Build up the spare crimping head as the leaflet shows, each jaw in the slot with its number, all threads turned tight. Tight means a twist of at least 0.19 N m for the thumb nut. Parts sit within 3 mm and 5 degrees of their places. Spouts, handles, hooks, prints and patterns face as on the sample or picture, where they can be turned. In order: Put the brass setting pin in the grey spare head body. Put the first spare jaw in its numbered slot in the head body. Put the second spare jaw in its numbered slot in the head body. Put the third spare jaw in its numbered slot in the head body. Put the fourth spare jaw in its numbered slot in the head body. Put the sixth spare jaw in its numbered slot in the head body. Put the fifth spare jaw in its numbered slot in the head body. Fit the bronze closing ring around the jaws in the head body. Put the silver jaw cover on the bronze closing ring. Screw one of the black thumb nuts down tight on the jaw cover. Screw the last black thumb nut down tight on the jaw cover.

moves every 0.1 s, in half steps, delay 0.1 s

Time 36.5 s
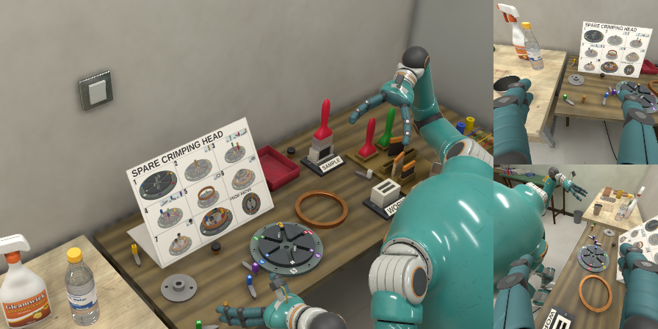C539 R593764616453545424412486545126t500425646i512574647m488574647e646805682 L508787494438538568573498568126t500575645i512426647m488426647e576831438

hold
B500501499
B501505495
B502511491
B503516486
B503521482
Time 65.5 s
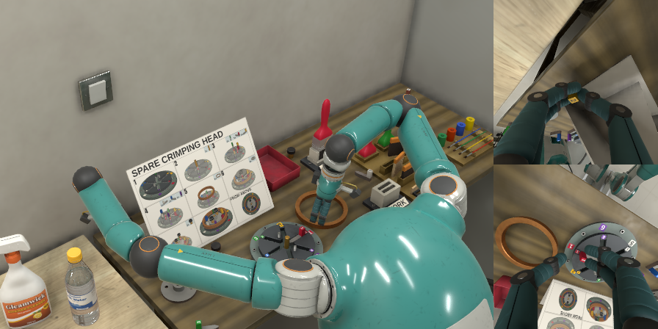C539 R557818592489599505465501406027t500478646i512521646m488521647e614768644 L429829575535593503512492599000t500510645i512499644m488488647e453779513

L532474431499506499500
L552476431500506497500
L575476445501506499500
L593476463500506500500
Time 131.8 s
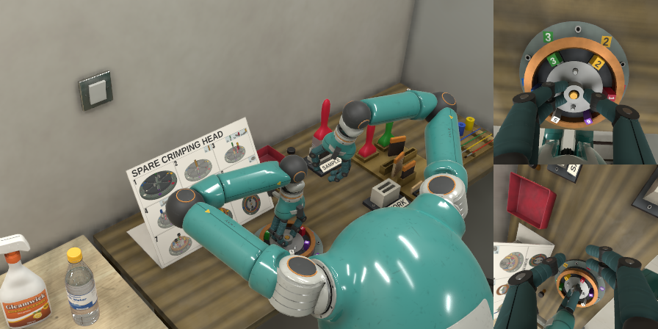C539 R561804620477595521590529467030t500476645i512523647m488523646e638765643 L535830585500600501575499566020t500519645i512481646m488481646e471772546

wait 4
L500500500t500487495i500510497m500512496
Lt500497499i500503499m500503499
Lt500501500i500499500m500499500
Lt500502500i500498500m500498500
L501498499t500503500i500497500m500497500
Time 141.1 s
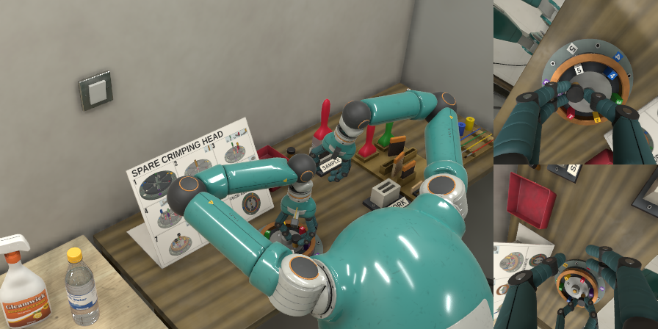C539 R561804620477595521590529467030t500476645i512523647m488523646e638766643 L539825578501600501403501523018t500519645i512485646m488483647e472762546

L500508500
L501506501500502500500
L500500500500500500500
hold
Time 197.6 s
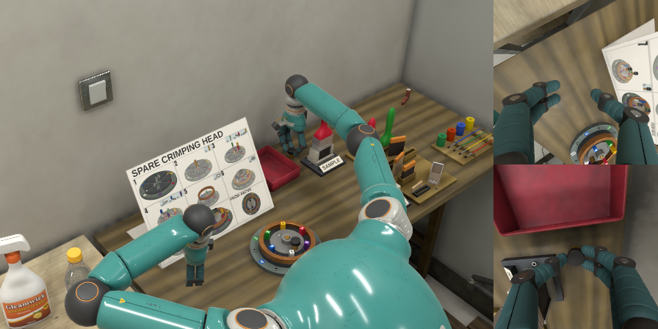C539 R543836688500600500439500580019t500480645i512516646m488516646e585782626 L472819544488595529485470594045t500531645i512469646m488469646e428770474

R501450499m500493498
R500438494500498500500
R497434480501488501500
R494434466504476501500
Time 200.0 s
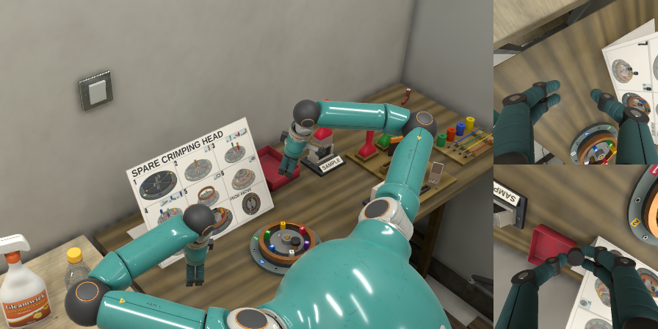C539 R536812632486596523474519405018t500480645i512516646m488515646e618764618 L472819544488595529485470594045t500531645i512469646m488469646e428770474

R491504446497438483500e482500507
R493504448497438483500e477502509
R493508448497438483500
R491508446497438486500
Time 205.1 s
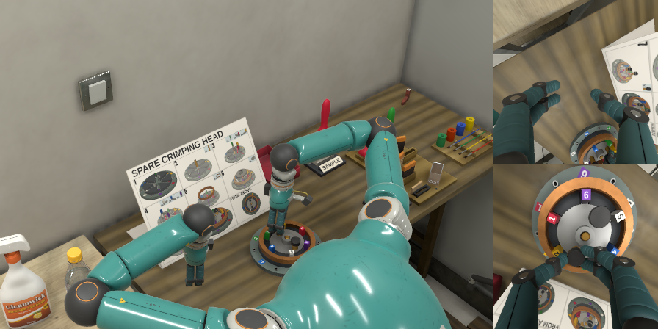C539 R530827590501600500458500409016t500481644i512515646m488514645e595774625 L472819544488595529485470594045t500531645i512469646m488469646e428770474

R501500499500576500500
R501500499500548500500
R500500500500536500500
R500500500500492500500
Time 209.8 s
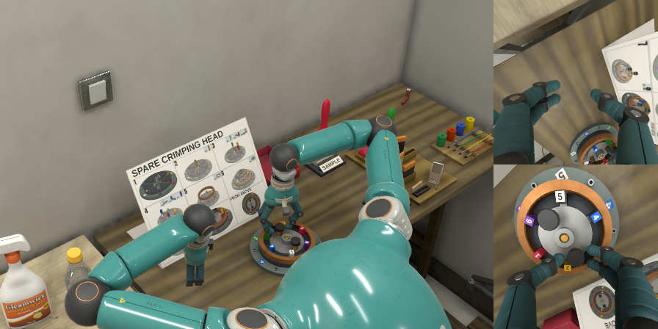C539 R530827589501600499404501472032t500475645i512524646m488524646e595774625 L472819544488595529485470594045t500531645i512469646m488469646e428770474

R500500500500384500500e500500500
R500500500500384500500
R500500500500384500500
R500500500500382500500
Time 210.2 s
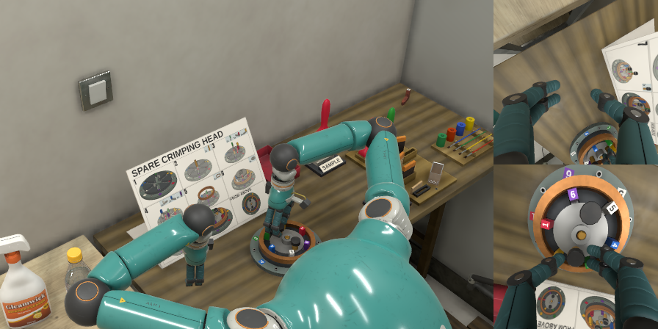C539 R530827589500600500449500414032t500475645i512524646m488524646e595774625 L472819544488595529485470594045t500531645i512469646m488469646e428770474

R500500500500384500500
R501500499501384499500e499504501
R500500500500384500500
R500500500500384500500
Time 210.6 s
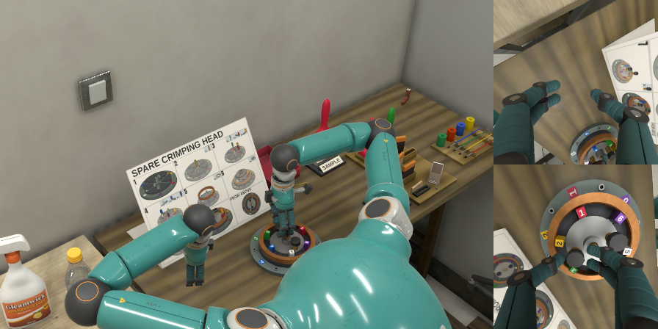C539 R530827589501600500544500410032t500475645i512524646m488524646e595776625 L472819544488595529485470594045t500531645i512469646m488469646e428770474

R500500500500382500500
R500500500500382500500e500500500
R500500500500382500500
R500500500500384500500
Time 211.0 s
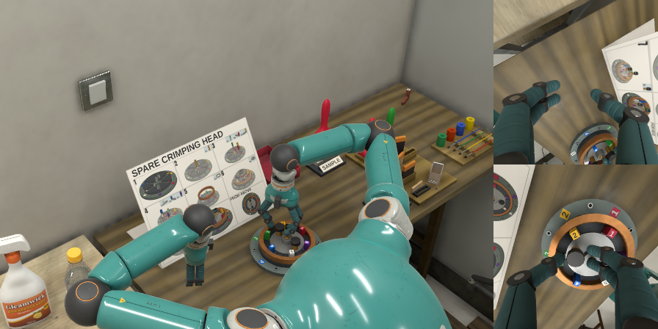C539 R530827589501600500594499467032t500475645i512524646m488524646e595777625 L472819544488595529485470594045t500531645i512469646m488469646e428770474

R500500500500392500500
R500500500500432500500
hold
hold
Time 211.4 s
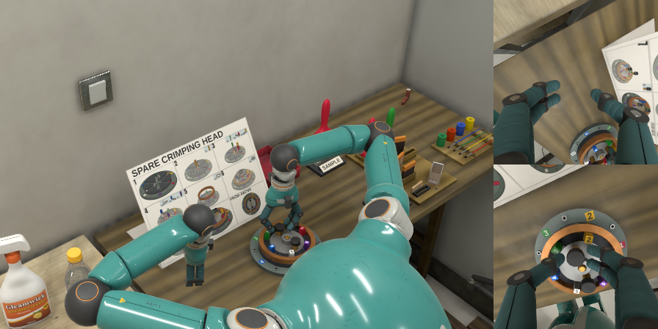C539 R530827589501600500592500539032t500475645i512524646m488524646e595779625 L472819544488595529485470594045t500531645i512469646m488469646e428770474

R500500500500500500500
hold
Rt500503500i500496500m500497500
R500500500500502500500t500504500
Ri500496500m500496500
R500500500500506500500t500504500i500496500m500497500
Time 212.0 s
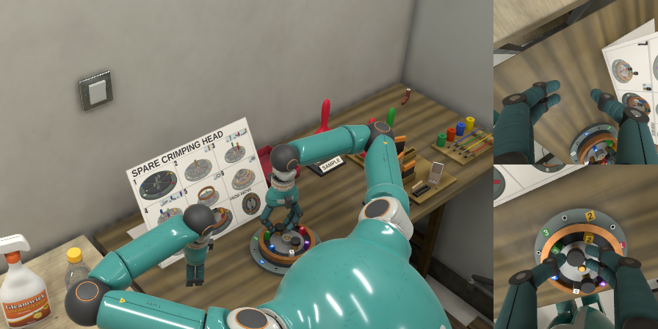C539 R530827589501600500592500539027t500478645i512521646m488522646e595779625 L472819544488595529485470594045t500531645i512469646m488469646e428770474

R500500500500516500500t500504500i500496500m500497500
R500500500500550500500t500499500i500496500m500497500
R500500500500584500500t500498500i500496500m500497501
R499500501500598500500i500501500m500497501e500492500
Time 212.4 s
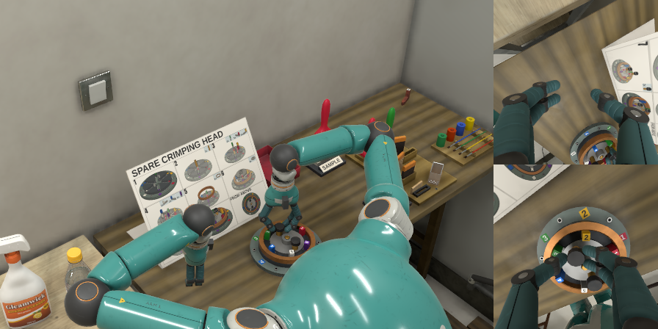C539 R530827589500600500599500513022t500478645i512517647m488518646e594779625 L472819544488595529485470594045t500531645i512469646m488469646e428770474

R500500500500602500500i500501500m500496500
R500500500500604500500m500495500
R500500500500604500500t500511497i500491498m500491497
R499500501500604500500t500522491i500482493m500484493e499490499
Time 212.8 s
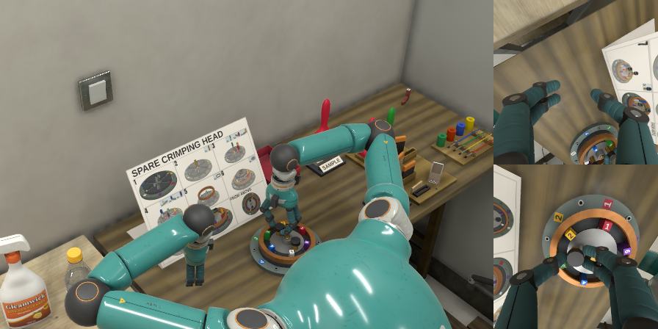C539 R530827589500600500586499448023t500477645i512518647m488516647e595777625 L472819544488595529485470594045t500531645i512469646m488469646e428770474

R499500501500604500500t500526488i500480491m500480490
R500500500500604500500t500520492i500485494m500484493
R500498500500604500500t500520492i500484494m500483493
R500498500500602500500t500520491
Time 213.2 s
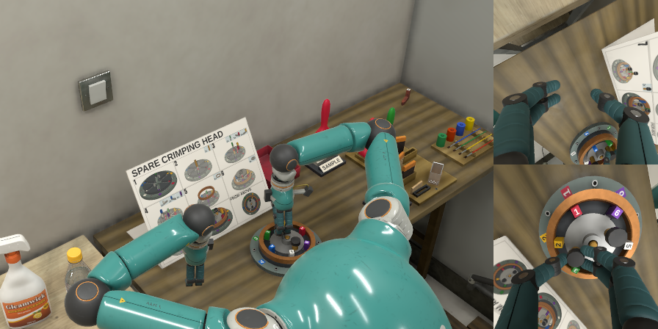C539 R530827589501600499515499401017t500481645i512515646m488514646e595776625 L472819544488595529485470594045t500531645i512469646m488469646e428770474

R500500500500604500500e501488499
R500500500500604500500
R500498500500604500500
R500498500500604500500
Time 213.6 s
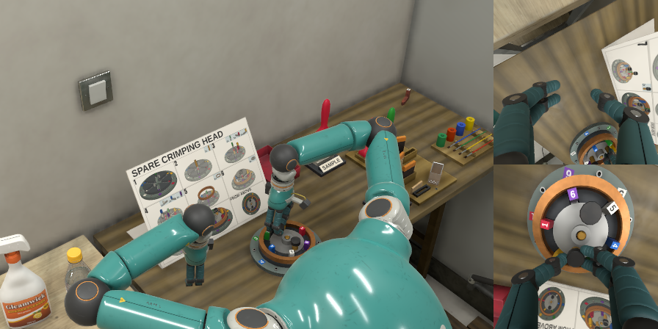C539 R530828589500600499441500419017t500481645i512515646m488514646e595774625 L472819544488595529485470594045t500531645i512469646m488469646e428770474

R500500500500600500500
R500500500500574500500
R500498500500548500500
R500498500500536500500
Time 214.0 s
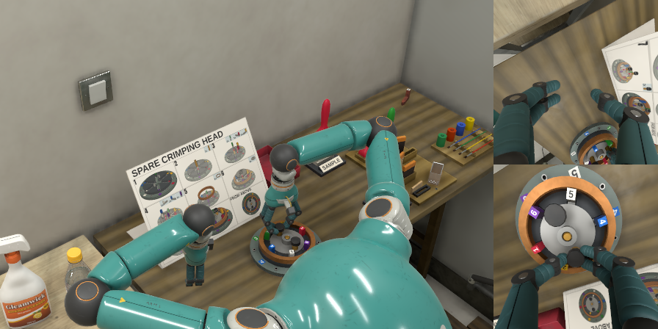C539 R530828589500600499405500469017t500481645i512515646m488514646e595774625 L472819544488595529485470594045t500531645i512469646m488469646e428770474

R500500500500486500500
R500500500500472500500
hold
hold
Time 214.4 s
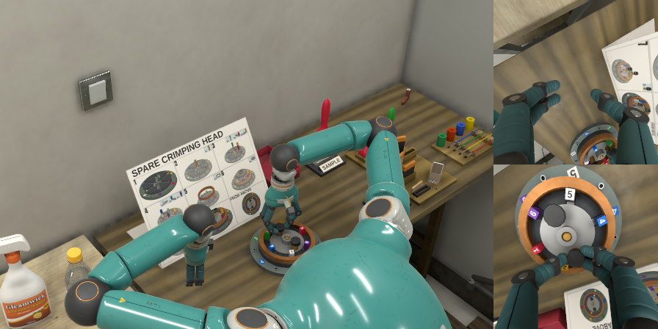C539 R530828589500600499405500467017t500481645i512515646m488514646e595774625 L472819544488595529485470594045t500531645i512469646m488469646e428770474

hold
R500500500500542500500
R500500500500584500500
R500500500500602500500
R500500500500602500500e501488499
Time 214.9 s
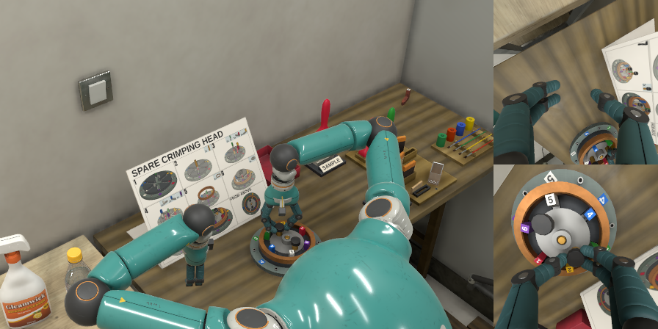C539 R530828589500600499400500507017t500481645i512515646m488514646e596774625 L472819544488595529485470594045t500531645i512469646m488469646e428770474

R500500500500602500500
R500500500500602500500
R500500500500602500500
R500500500500602500500
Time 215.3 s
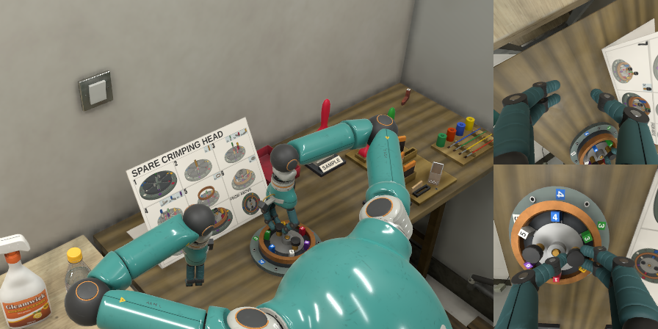C539 R530828589500600499433501575017t500481645i512515646m488514646e596773625 L472819544488595529485470594045t500531645i512469646m488469646e428770474

R500498500500602500500
R500498500500602500500
R500500500500602500500e499490499
R500498500500604500500
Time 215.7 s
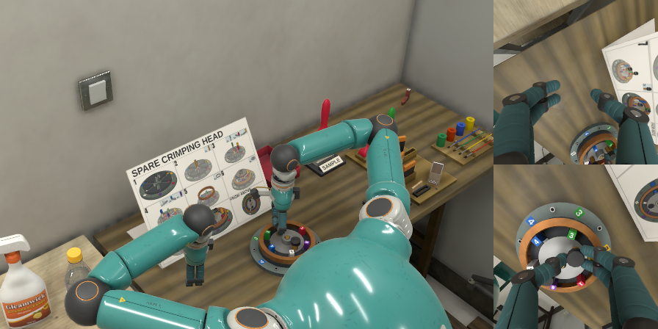C539 R530828589500600500504500600017t500481645i512515646m488514646e596772625 L472819544488595529485470594045t500531645i512469646m488469646e428770474

R500498500500602500500
R500498500499594499500
R500498500500560500500
hold
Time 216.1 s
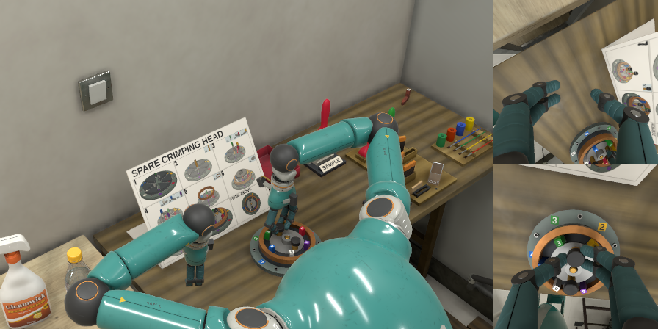C539 R530828589501600499568500573017t500481645i512515646m488514646e596771625 L472819544488595529485470594045t500531645i512469646m488469646e428770474

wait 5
R500496500
hold
hold
Rt500516494i500487495m500487495
Rt500505499i500496499m500496499
Rt500499500i500501500m500501500
R500498500500494500500t500498500i500502500m500502500
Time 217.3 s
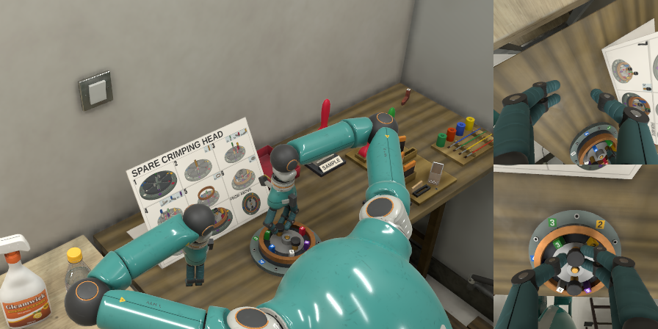C539 R530827589500600500571500571018t500480645i512515646m488515647e596771625 L472819544488595529485470594045t500531645i512469646m488469646e428770474

R500498500500478500500t500497499i500503499m500503499
R500500500499456499500t500497499i500504499m500504499
R500500500499424499500t500495500i500507500m500508500
R500500500500398500500t500498501e500498500
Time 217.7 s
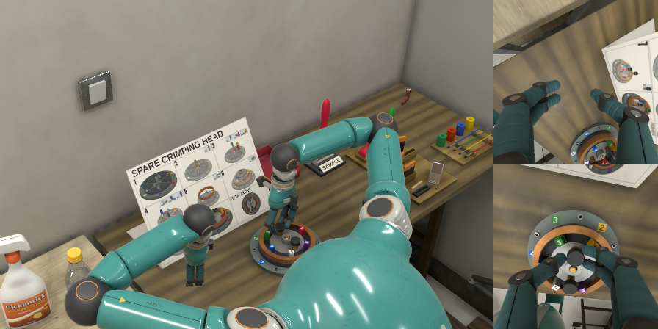C539 R530827589500600500562500578024t500477645i512518646m488517646e596771625 L472819544488595529485470594045t500531645i512469646m488469646e428770474

R500500500500386500500
R500500500500382500500
R500500500500382500500
R500500500499382501500
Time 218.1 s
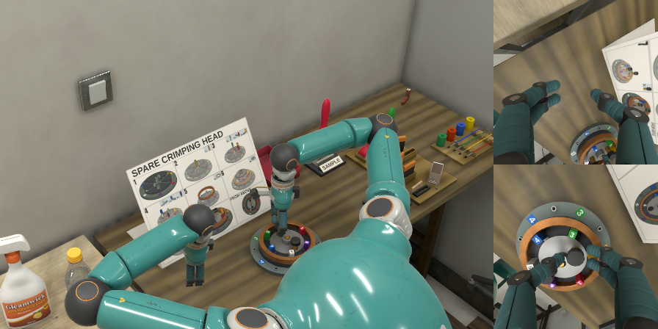C539 R530827590501600500480501598033t500474645i512524646m488524647e596772625 L472819544488595529485470594045t500531645i512469646m488469646e428770474

R500500500500382500500
R500498500500386500500
R499500499500384500500e497500500
R500500500500384500500
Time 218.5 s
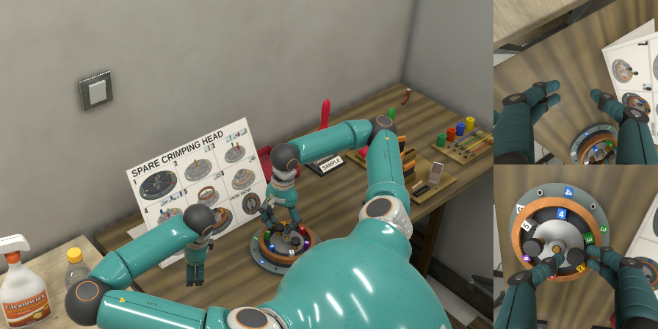C539 R530827590500600499412501547033t500474646i512524646m488525647e596774625 L472819544488595529485470594045t500531645i512469646m488469646e428770474

R500500500500384500500
R500500500500384500500
R500500500500384500500
R500500500500382500500
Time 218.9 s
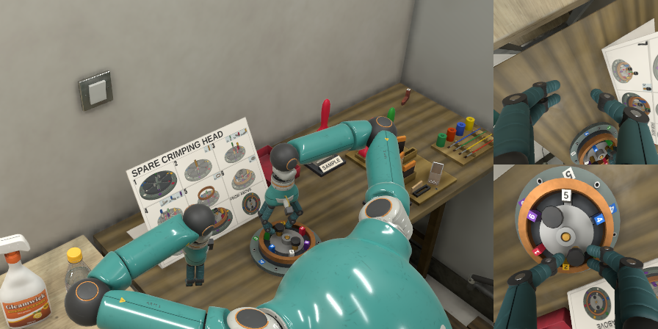C539 R530827589500600499407500463033t500474646i512524646m488525647e595775625 L472819544488595529485470594045t500531645i512469646m488469646e428770474

R500500500500382500500e500498500
R500500500500384500500
R500500500500384500500
R500502500500384500500
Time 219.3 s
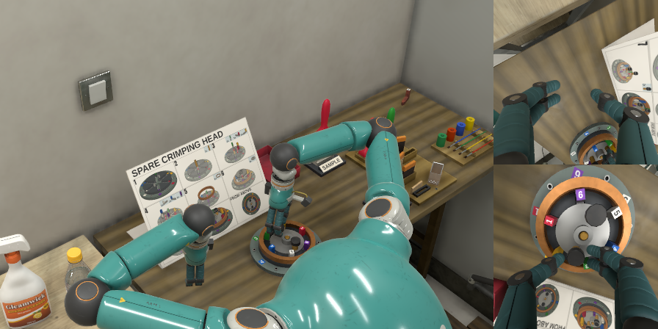C539 R530827589500600499460499409033t500474646i512524646m488525647e595775625 L472819544488595529485470594045t500531645i512469646m488469646e428770474

R500500500500382500500
R500498500500382500500
R500500500500384500500
R500500500501384501500e500502500
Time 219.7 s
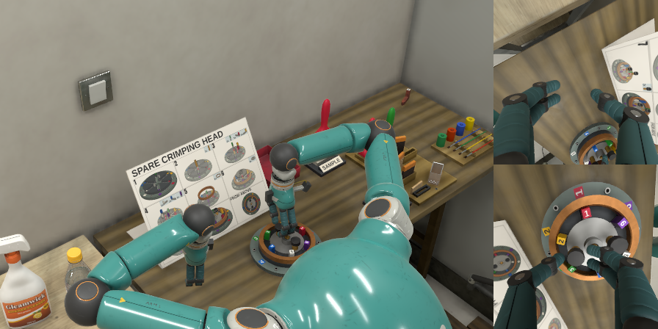C539 R530827589501600499554499416033t500474646i512524646m488525647e595777625 L472819544488595529485470594045t500531645i512469646m488469646e428770474

R500500500500384500500
R500500500500384500500
R500500500500382500500
R500500500500390500500e504500501
